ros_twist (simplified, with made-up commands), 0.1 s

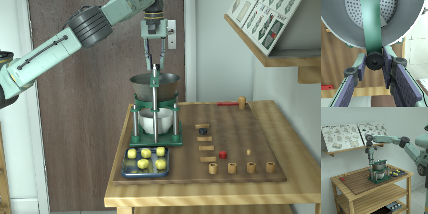R 692 251 232, 0 0 -100, -100 9 0, 27. Base. Camera 741 -1438 589, -2 96 -29, 100 1 -3

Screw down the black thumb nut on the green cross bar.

twist: {linear: {x: -0.002, y: 0.006, z: -0.001}, angular: {x: 0.00, y: 0.00, z: 0.00}}
gripper: {position: 0.037}
cmd_vel: {linear: {x: 0.000, y: 0.000}, angular: {z: 0.00}}
